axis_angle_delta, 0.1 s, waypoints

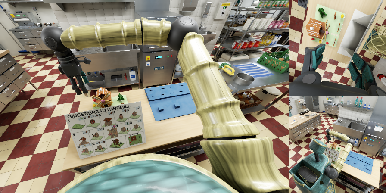R 603 261 1209, -1 -1 -100, -98 -18 1, 80. Base. Head -8 45. Camera 131 -11 1565, 70 -10 -71, -14 -99 0

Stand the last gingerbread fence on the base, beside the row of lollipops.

done
